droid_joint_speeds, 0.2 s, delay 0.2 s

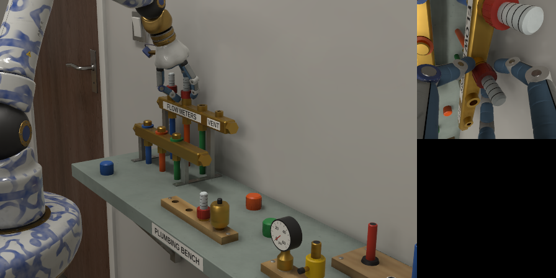R joints -21 27 -25 86 3 47 41, 643 -12 197, 36 -15 -92, 67 -64 37, 29, tips 0 -25 147, 17 10 147, -20 12 147. Torso joints 528. Base. Camera -685 -932 541, 81 52 -28, 54 -84 0

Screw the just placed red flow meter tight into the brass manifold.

[-0.30, 0.09, -0.45, 0.01, 0.36, 0.04, 1.83, 0.82, 0.000, 0.005, -0.005, 0.002, 0.007, -0.004, 0.009, -0.006, -0.004, 0.000, 0.000, 0.000, 0.00]
